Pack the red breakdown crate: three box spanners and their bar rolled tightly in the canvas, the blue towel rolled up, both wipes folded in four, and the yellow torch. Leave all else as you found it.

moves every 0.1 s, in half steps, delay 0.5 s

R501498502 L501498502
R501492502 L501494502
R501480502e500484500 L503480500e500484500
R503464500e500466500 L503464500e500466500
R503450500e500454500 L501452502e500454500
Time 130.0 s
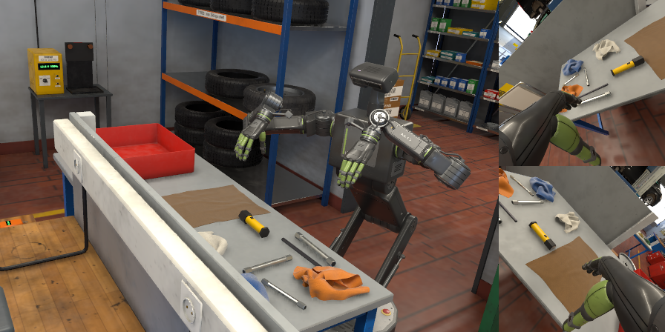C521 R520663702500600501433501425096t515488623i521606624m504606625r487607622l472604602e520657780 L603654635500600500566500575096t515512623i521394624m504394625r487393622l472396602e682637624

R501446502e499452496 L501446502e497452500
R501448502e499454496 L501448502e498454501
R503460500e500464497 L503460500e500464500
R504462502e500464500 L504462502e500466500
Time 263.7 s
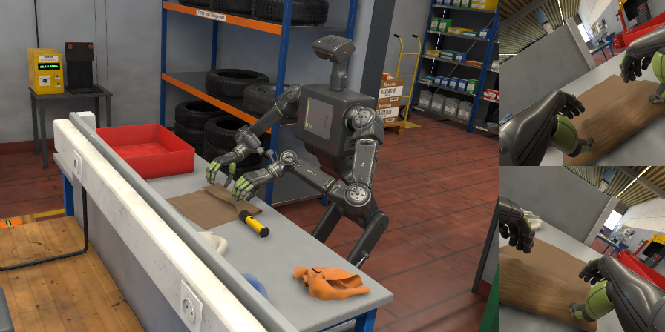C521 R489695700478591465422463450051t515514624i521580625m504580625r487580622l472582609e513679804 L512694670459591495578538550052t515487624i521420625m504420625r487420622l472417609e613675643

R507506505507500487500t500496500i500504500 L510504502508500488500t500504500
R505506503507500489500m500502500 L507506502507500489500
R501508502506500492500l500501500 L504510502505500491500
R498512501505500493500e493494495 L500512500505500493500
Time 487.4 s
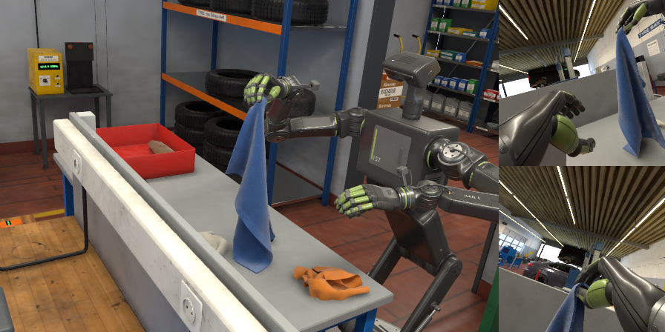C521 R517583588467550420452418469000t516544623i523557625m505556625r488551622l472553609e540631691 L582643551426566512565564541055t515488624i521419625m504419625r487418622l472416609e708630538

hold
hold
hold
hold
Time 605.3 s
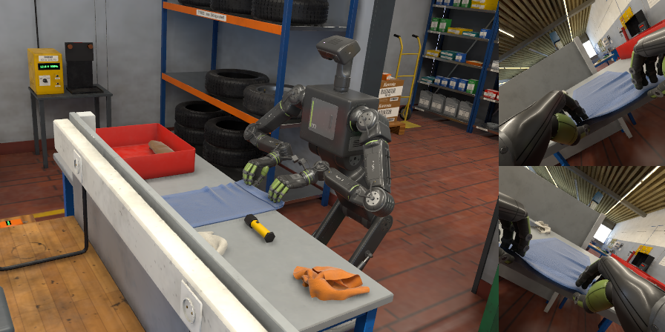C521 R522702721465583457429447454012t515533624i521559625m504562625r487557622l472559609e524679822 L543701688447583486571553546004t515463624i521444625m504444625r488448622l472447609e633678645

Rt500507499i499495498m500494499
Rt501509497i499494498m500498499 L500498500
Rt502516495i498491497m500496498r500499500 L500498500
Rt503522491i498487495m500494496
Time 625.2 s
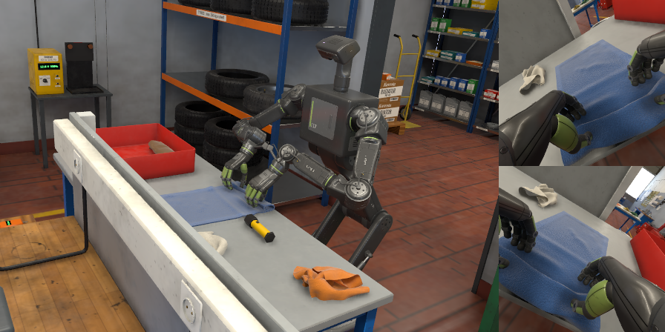C521 R506701710507598483415496447036t515521625i521572625m504572625r487573622l472575610e510670806 L526700677491598515584499554033t515477624i521429625m504429625r488428621l472426609e613671642

R499492498488500520500 L500492500486500521500t500501501
R497492497490500516500 L499494498490500516500e510502497
R495496497493500511500 L495494497493500511500
R492496494495500507500t500501499 L491496495496500508500
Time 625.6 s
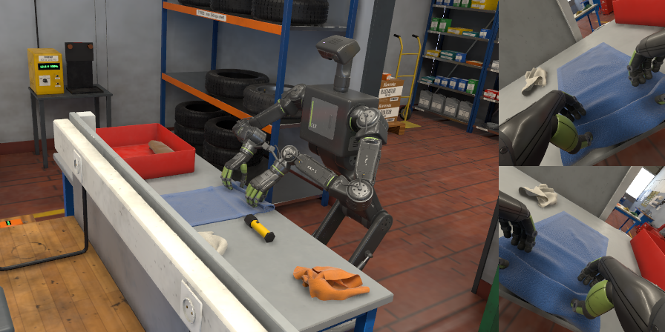C521 R506701710507598483415496447036t515521625i521572625m504572625r487573622l472575610e510670806 L526700677489598514584502554034t515477624i521429625m504429625r488428621l472426609e614671642

R491496495497500505500 L491498495497500505500
R491498495 L491498495t500499499
R491498495498500501500 L491498495
R491496492 L489498493500500503500
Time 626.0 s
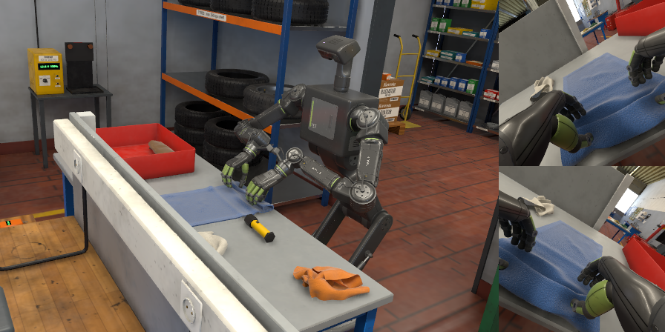C521 R505700710493597475417481448036t515521625i521572625m504572625r487573622l472575610e512672808 L525699676475597504583519553036t515479625i521428625m504428625r488428621l472425609e617673642

R491496492498500501500 L491498495
R491496495498500504500 L492498494498500501500
R491498495 L492498494498500501500
R491498495e495492497 L491498495
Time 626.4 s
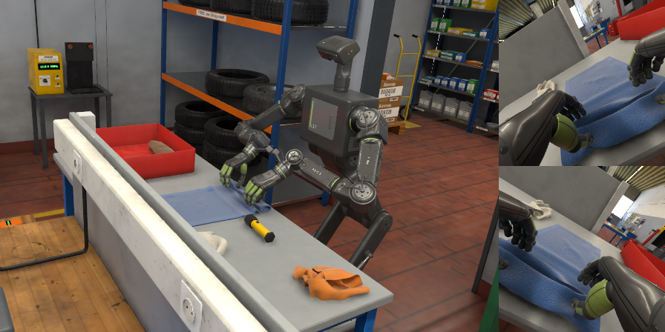C521 R503700708490596473418477448035t515522624i521572625m504572625r487573622l472575610e512673808 L522698675471596502582524552036t515479625i521428625m504428625r488428621l472425609e617673642

hold
Rt500500501
L503498500
hold
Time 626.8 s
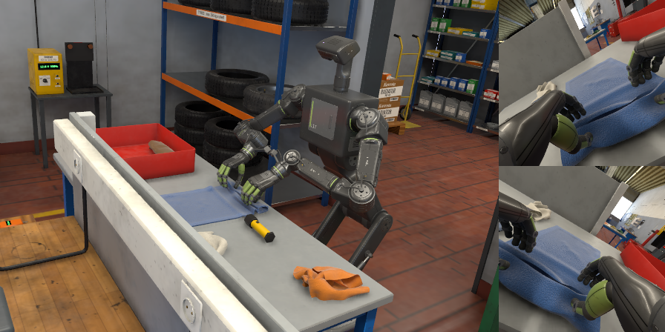C521 R500699707488595472418475448035t515522624i521572625m504572625r487573622l472575610e512672808 L520698673470595501582525552035t515478624i521428625m504428625r488428621l472425609e616673642

hold
hold
R501506502492500512500t500498499i500502500m500501500r500501500l500501500 L504504502491500515500t500502500i500498500m500499500r500498500l500499500
R505510503485500523500 L507510505486500524500
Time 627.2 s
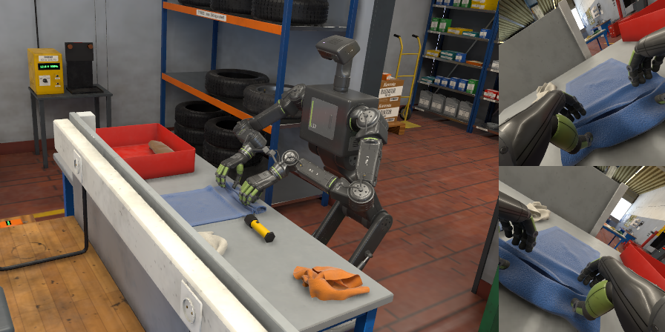C521 R499699706488595472418474448035t515522624i521572625m504572625r487573622l472575610e511671807 L518698672470595501582525552035t515478624i521428625m504428625r488428621l472425609e616672642

R518506509488500517500t500497499 L516508510488500517500m500499500
R524504514t499497500 L523502515
R523504515 L524502517t500504501
R523502515t499495501 L524502517
R525502515 L525502515t499505501e512502498
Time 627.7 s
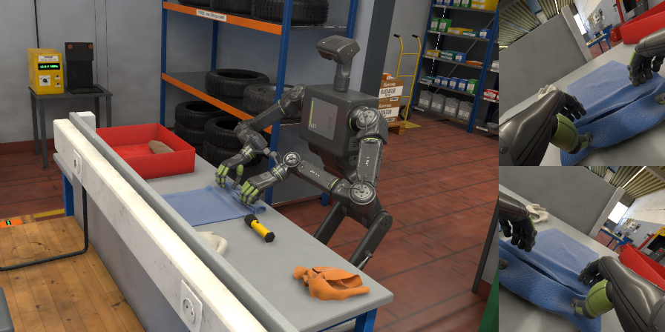C521 R498700706485594470419470449035t515522625i521572625m504572625r487573622l472575610e512672808 L518699672466594499580530551035t515478624i521428625m504428625r488428621l472425609e617673642

R525502515t499494501 L525502515t499506501e512500498
R525502515t499494501 L525502515e511504501
R525504515 L527502517t499507501e513506503
R525504515t499493501 L527502517
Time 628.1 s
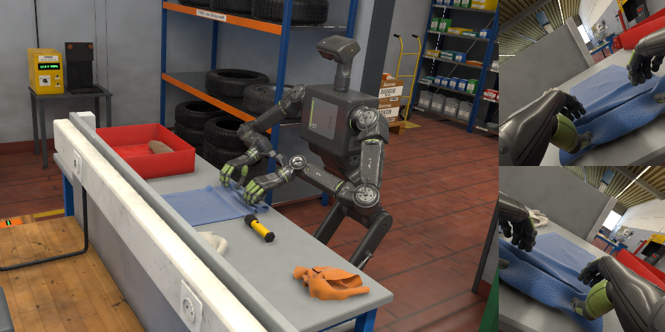C521 R502700708478591465422462451035t516523623i521573625m504573625r487574622l472576610e516675812 L522699675459591494578539550035t515477624i521427625m504427625r488426621l472425609e622676644

R525500515t499493502 L525500515502500499500t499507501
R520488512505500496500e494494499 L520488512503500495500t499507501
R515478509506500492500t499491501i500501500m500502500r500502500l500502500 L516476510505500491500t499509501i500499500m500498500r500498500l500498500
R515476509 L516476510t499508500
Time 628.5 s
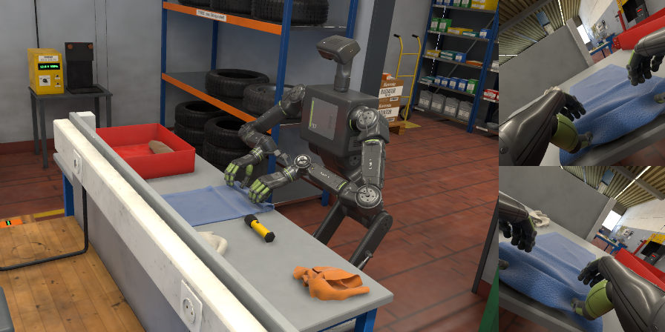C521 R507700711478591465422462451036t515522624i521573625m504573625r487574622l472576610e517676814 L528699678459591494578539550036t515477624i521427625m504427625r488426621l472425609e624677644

R521482514t500497499i500504500m500504500r500504500l500504500 L521482514t500504500i500496501m500496500r500496500l500496500
R527490517498500501500t501502499i500503500 L527490517498500501500t501499499
R528498519497500505500t501500499i500505500m500505500r500505500l500505500 L528496519497500505500t501500499i500495500m500495500r500495500l500495500
R524506517493500511500t501500500 L524506517493500511500t501500500
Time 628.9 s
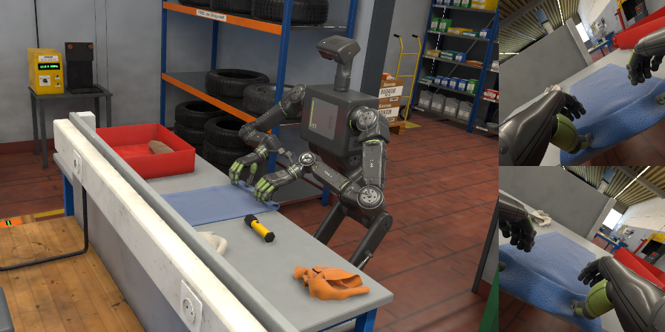C521 R512698714479592466421464450040t515518625i521573625m504573625r487574622l472576610e518676815 L532697681461592496579536550040t515482625i521427625m504427625r488426621l472425609e626677644

R520510512491500515500t500496500i500505500m500505500r500505500l500505500 L520510512491500515500t500504500i500495500m500495500r500495500l500495500
R515512509490500516500i500504500 L515514509490500516500t500503500i500496500e526508507
R511514507488500517500t500495500i500505500m500505500r500505500l500504500 L511514507490500519500t500505500i500495500m500495500r500495500l501495500e526508507
R507516505488500520500i500504500m500504500l500503500 L507516505488500520500i500496500m500496500l501498500e526508510
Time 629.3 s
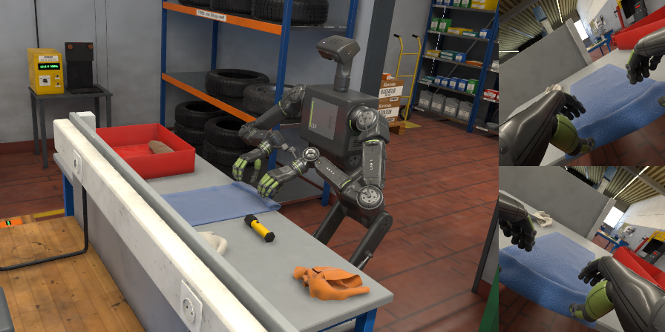C521 R516695717480592467421465450047t515514625i521577625m504577625r487578622l472580610e518676815 L537694684462592496579535550048t515486625i521423626m504423625r488422621l472421609e626677645

R505516503488500520500t500495500i500505500m500505500r500505500l500504499 L505516503488500520500t500505500i500495500m500495500r500495500l500496500
R504516502488500520500t500496500i500504500m500504500l501502500 L504516502488500520500t500504500i500496500m500496500r500496500l500498500
R503516500487500519500t500496500i500504500m500504500r500504500l500504499 L504516502487500519500t500504500i500496500m500496500r500496500l500496499
R502514499487500519500e511504507 L500514500487500519500
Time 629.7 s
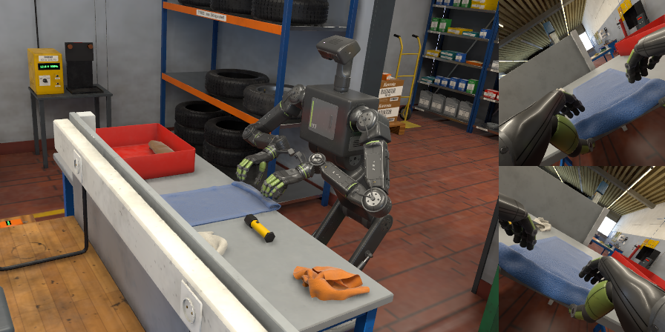C521 R519698719470587460425453453056t515511624i521582625m504582625r487583622l472585610e523679819 L540697686452587490574547548056t515489624i521418625m504418625r487417621l472415609e632680646

R497512497488500517500t500502500i500499500m500499500r500499500l500499500 L496512498490500519500t500498500i500501500m500501500r500501500l500501500
R493510495488498517500t500507500i500495500m500497500 L492510496491500518500t500492500i500504500m500503500r500502500l500501500
R491508495490500516500t500504500m500495500r500495500l500495501 L489510493490500516500t500496500m500505500r500505500l500503500
R487506493490500516500t500506500i500496500m500498500 L485506491490500516500t500496500m500502500
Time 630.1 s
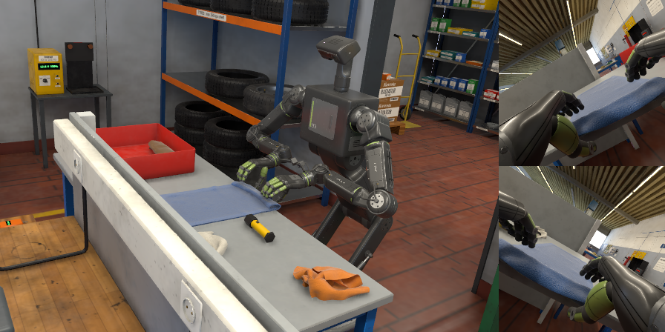C521 R520701719458577453434438458066t515506625i521588625m504588625r487588622l473589609e527681823 L541700686439577482566562542067t515494624i521412625m504412625r487412621l472410609e638681649

R487504490491500515500t501514499i500492500m500495500l500498500 L485504491491500515500t501487499i500508500m500505500l499499499
R489502493495500509500t500499500i500499500m500499500 L492502494495500509500t500496500i500502500m500501500
Rt500496500i500501500 Lt500503500
Rt500493500i500504500 Li500497500
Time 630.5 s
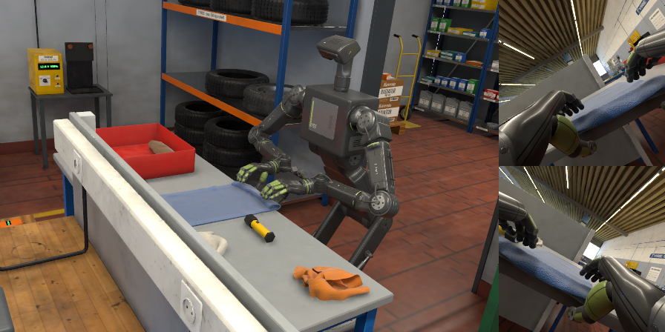C521 R519703718450568447442428463065t515507625i521587625m504588625r487588622l473589609e529682824 L539702686431568477558572537066t515493625i521412625m504412625r487412621l473413610e640683651

Rt500496500 Lt500506500
Rt500499500 Lt500502500
hold
R503498500t500503500i500498500m500499500r500497500l500498500 L501498502t500496500i500501500m500501500r500503500l499499498
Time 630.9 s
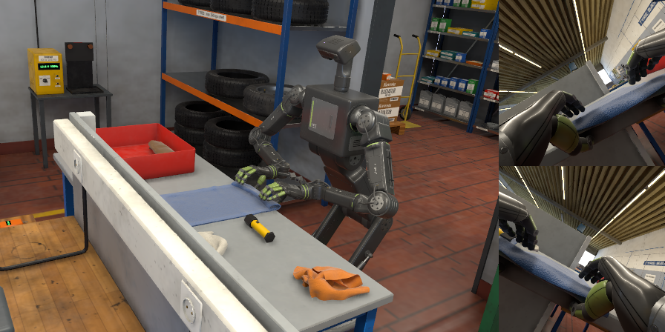C521 R516704717443559443449420468053t515514624i521581625m504583625r487585622l472586609e530683823 L537704684424559473551580532052t515485624i521418626m504417625r487415621l473417611e639684652

R504498502t500509500i500495500m500498500 Lt500490500i500504500m500502500
Rt501514499i500493500m500496499r500495500l500496500 L503496503t500499500i500501500m500501500r500505500l500502498
R503496503t501517498i500491499m500495499 L504496502t500494500i500504500m500503500r500503500
R503496503t500506500i500498500m500498500r500495500l500495500 L504498502t500494499i500505499m500504499r500505500l500504500
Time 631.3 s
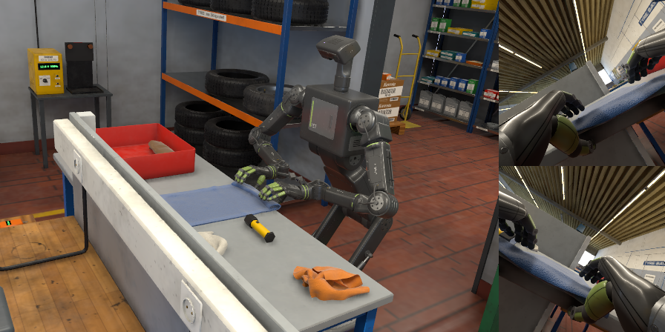C521 R516705717443559443449420468060t515509624i521584625m504584625r487585622l472586609e530683823 L536704684424559473551580532060t515491624i521416626m504416625r487415621l473417611e639684652

R501496502t500505499i500497500m500496500r500493500l500493500 L504498502t501492499m500504500r500503500
R500496500t500504499i500498500m500496500r500492500l500492500 Lt500497500i500504500m500504500r500504500l500505500
R501496502t500504499 L501498502i500503501m500504501r500503500
Rt500504500i500497500m500497500r500496500l500496500 L504498502t500499500i500504500m500505500r500505500l500505500
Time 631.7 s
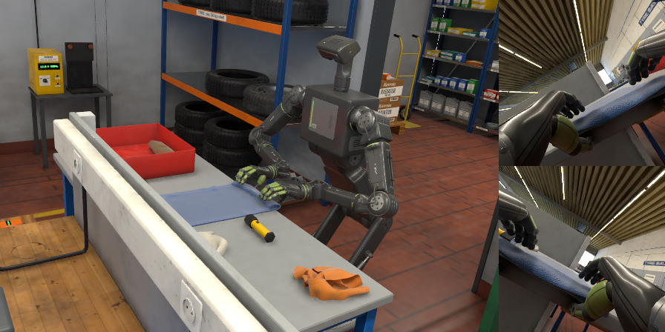C521 R516705717443559443449420468049t515516624i521578625m504581625r487581622l473583609e530683823 L537703684424559473551580532053t515486625i521418626m504417625r487419622l473417609e640684652

R503498503t500504500m500497500 L504496502t500498500i500504500m500505500
R504498502t500504500i500498500r500498500l500498500 L504496502t500496500i500505500m500505500r500505500l500505500
Rt500505500i500497500m500497500r500498500l500498500 Li500504500m500505500
R503498500i500497500m500497500r500497500l500497500 L503498503t500497500i500505500m500505500r500505500l500505500
